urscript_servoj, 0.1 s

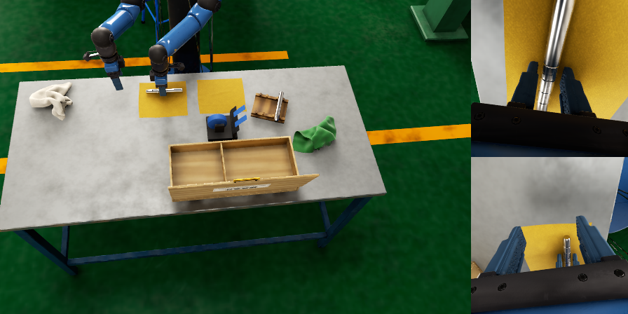R joints 22 2 112 7 -111 -109, 427 -327 985, 8 9 -99, -100 0 -8, 69. L joints -48 25 62 0 -87 -47, 416 -154 881, 0 0 -100, 100 -8 0, 32. Torso joints 812. Base. Camera 1544 -140 2312, -46 15 -88, 18 98 8
servoj([0.3758, 0.0305, 1.9508, 0.1164, -1.9359, -1.9039]) # right
rq_move(68) # right
servoj([-0.8329, 0.4303, 1.0786, 0.0002, -1.5100, -0.8140]) # left
rq_move(169) # left
set_torso([0.812])
set_base([0.000, 0.000, 0.0000])

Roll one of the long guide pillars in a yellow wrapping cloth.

servoj([0.3368, -0.0208, 1.9859, 0.0923, -1.9224, -1.8624]) # right
rq_move(76) # right
servoj([-0.8329, 0.4200, 1.1434, 0.0002, -1.5637, -0.8138]) # left
set_base([0.000, 0.000, 0.0001])
